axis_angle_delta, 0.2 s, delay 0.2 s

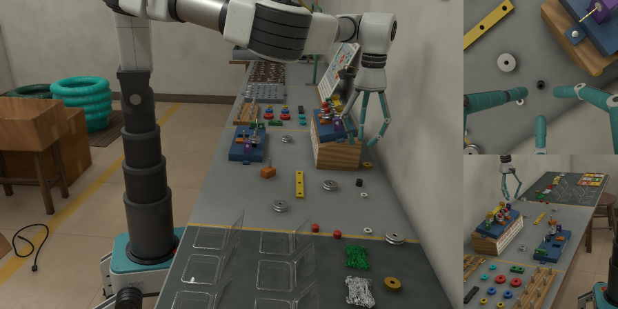R 612 -268 137, 0 0 -100, 100 10 0, 38, tips 0 -25 199, 22 12 200, -22 13 199. Base. Camera 102 -1157 544, 15 89 -42, 99 -16 0

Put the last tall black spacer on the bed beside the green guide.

position: 0.6 -1.2 -8.4; rotation: -0.16 0.02 -0.99 0.7; gripper: 3.8; thumb: 0.0 0.1 0.1; index: 0.0 0.0 0.0; middle: 0.0 0.0 0.0
base: 0.0 0.0 0.0
